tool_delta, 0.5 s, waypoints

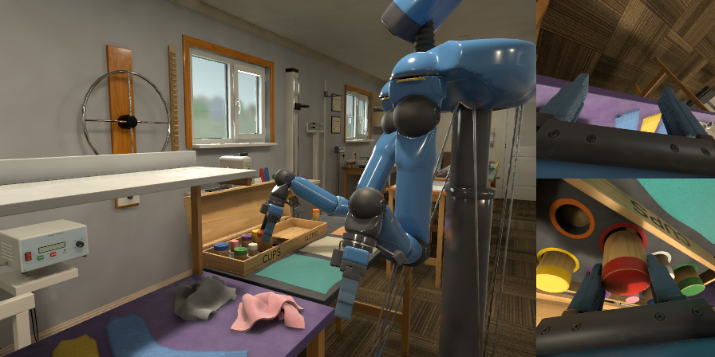R -16 360 1276, -34 94 -6, 16 0 -99, 55. L 149 347 684, -28 91 -32, -18 -37 -91, 94. Base. Camera 441, 0 12 99, 100 1 0

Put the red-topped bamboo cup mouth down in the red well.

R506500514500500500492 L500500500 B500500500
